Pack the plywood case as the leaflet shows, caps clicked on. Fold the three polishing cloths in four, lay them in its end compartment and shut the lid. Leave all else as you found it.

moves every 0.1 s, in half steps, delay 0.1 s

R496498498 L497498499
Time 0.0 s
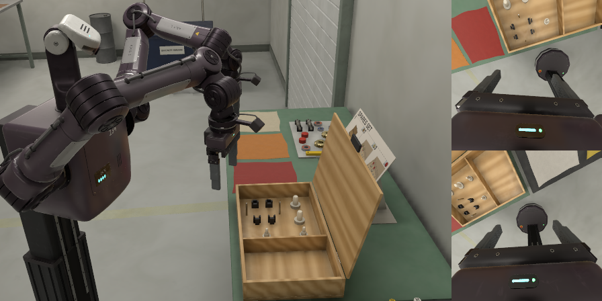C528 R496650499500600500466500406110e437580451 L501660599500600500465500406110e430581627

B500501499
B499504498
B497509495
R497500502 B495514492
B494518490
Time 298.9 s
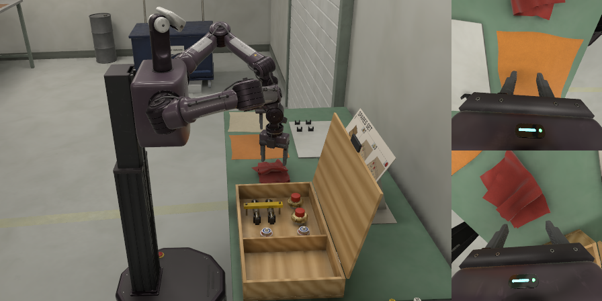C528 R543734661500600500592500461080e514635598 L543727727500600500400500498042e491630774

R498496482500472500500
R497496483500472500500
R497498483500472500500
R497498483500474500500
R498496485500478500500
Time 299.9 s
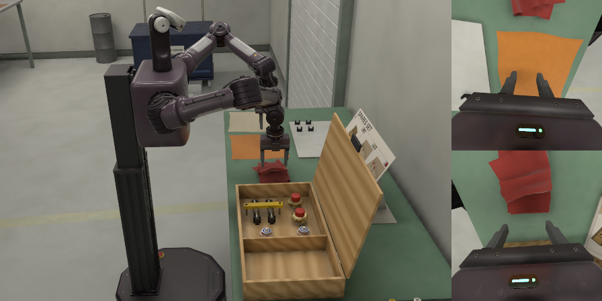C528 R543733653500600501600500502080e512632593 L543727727500600500400500498042e491630774

hold
R503500501500500500460 L501502490
R508502502500500500460 L503504479500498500500
R513506501500500500460e503502517 L506506468500494500500
R517508504500500500463 L507510458500492500500
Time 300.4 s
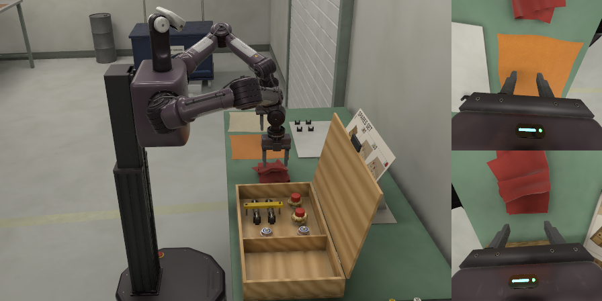C528 R545733654499600500600501502066e512632593 L543727725499600500400499496042e493630772

R523508507 L507512448500490500500
R526510507 L510514441500488500500e538502455
R528512506 L513516438499488498500
R529512508 L511516439501486497500
R526514507 L511518439500486500500
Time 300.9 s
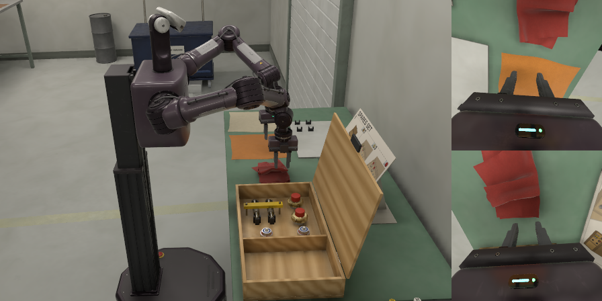C528 R552736656499600500600501502036e514634599 L547732710500600500401500485042e501631762

R520516506 L512520440500490500500
R518518505 L512526448500492500500
R512518504 L513530456500494500500
R507516503 L511530469499496498500
R504514502 L510528479
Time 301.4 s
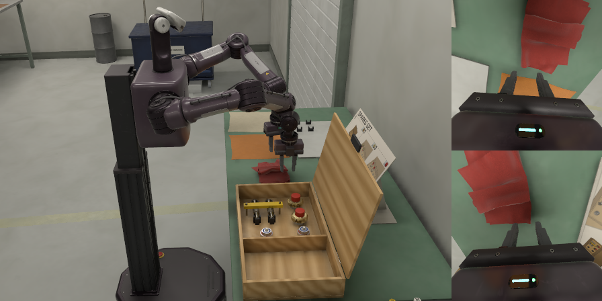C528 R558742658499600500600501502036e516638604 L551739695499600500403499477042e510637750

R501512502 L508522486
R498508501 L505514492500498500500e509506480
R497504499 L500508496
hold
hold
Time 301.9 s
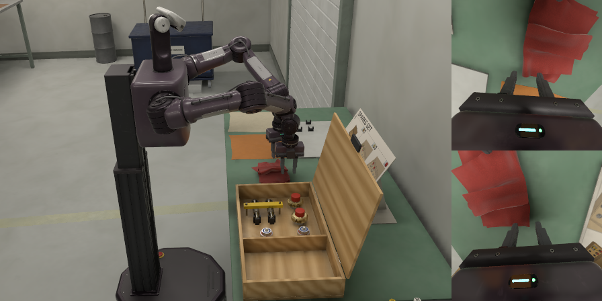C528 R558744658499600500600501503036e517640605 L553744693500600500403499475042e512640745

hold
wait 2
R499504498 L500504500
R499510498 L500510500
R497518499 L497518499
R497522499 L497522499
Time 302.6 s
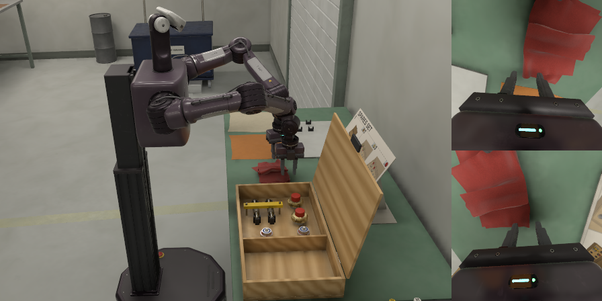C528 R558746658499600500600500502036e517641606 L553746693500600500403500475042e513641745

R497522499 L497524499
R497520499 L497520499
R497516499499500498500 L497516499
R499510498 L497510499
L498504501
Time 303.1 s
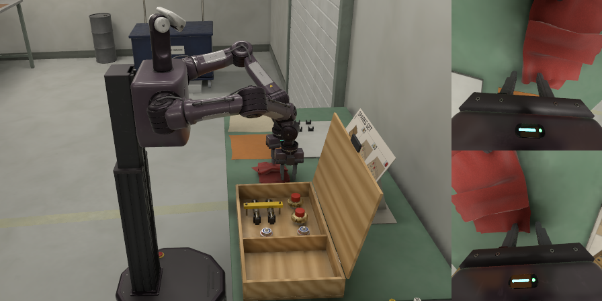C528 R558752658500600500600500503036e518645607 L553752693500600500403499476042e514644744

R497500499
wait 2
R497500499 L497500499
R497502499 L497502499
R497504499 L499504498
R497506499 L499504498
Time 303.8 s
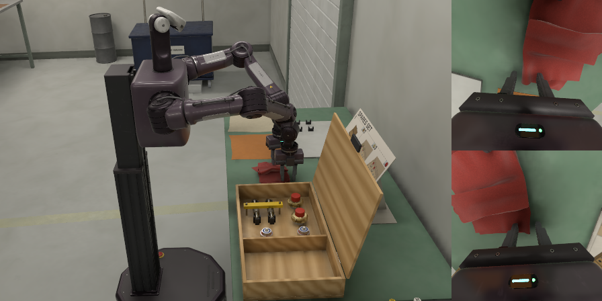C528 R558753658500600500600500502036e518645607 L553753693500600500403500475042e514645744

R499506498 L497504499
R498506497
L497504499
L498506501
L498506501
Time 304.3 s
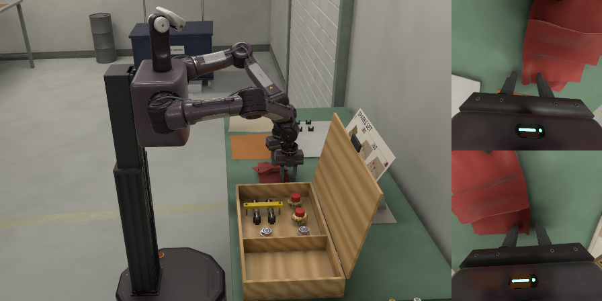C528 R558753658500600500600500502036e518646607 L553753693500600500403500475042e514646744

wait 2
R497506499500500500497 L497506499502500499497
hold
R498504497 L498504501501502497496
R498504497499500498496
R499504498 L498504501500500500497
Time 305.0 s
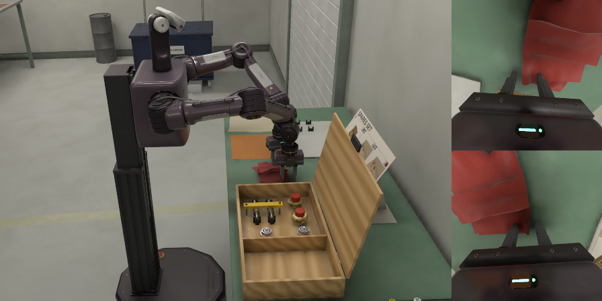C528 R558753658499600500600501502034e518646607 L553753693500600500403500476038e514646744

R499504498502500499497
L500502500501500497497
R499504498499500498497 L500502500501500497500
L500502500500500500497
R499504498500500500497
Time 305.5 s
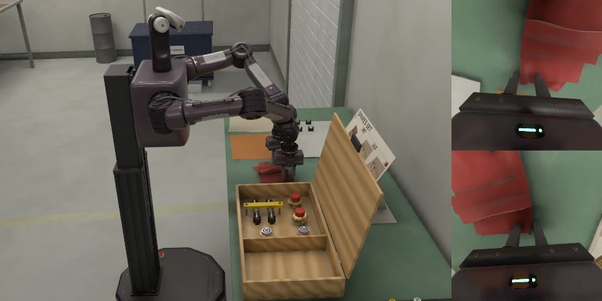C528 R558753658500600500600500502027e518646607 L553753693500600500403500476032e514646744

R499502498 L498504501500500500497
R499502498501500497497
L498502501501500497497
R499504498500500500497
L500504500500500500497
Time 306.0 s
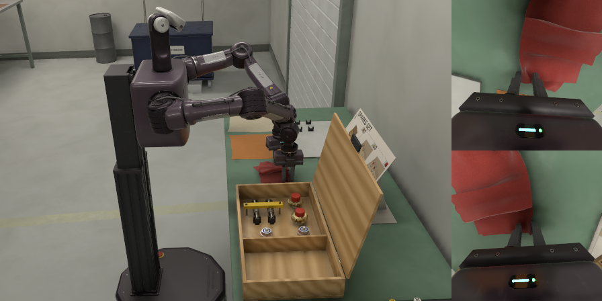C528 R558753658500600500600500502021e518646607 L553753693500600500403500476024e514646744

R499504498500500500497
L498502501500500500497
R499504498499500498497
L498504501502500499497
R497504499500500500497
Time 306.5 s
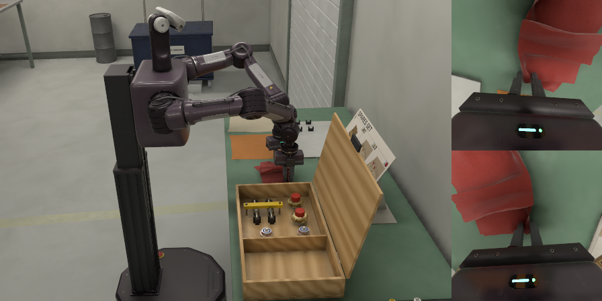C528 R558753658500600500600500502014e518646607 L553753693499600500403499476018e514646744

L498504501500500500497
R497504499500498500497
R497506499 L498502501499500498497
R496506498500500500500
R496504498500500500497 L498504501500500500497
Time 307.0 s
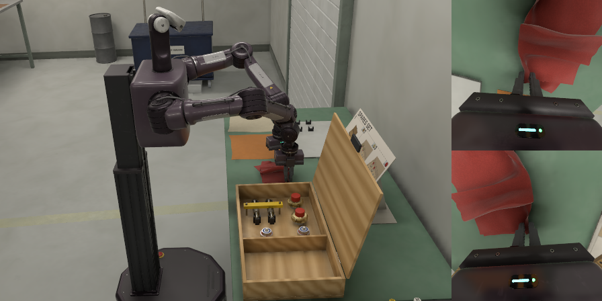C528 R559753658500600500600500503009e518646607 L553753693500600500403500476011e514646744

hold
hold
hold
hold
L498502501502500499496
L498502501502500499508
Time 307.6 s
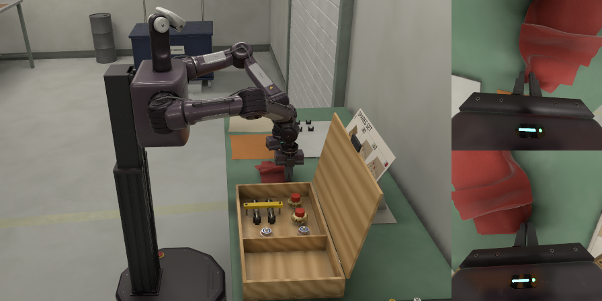C528 R559753658500600500600500503003e518646607 L553753693500600500403500476003e514646744

L497504499500500500497
hold
hold
L497502499500500500497
hold
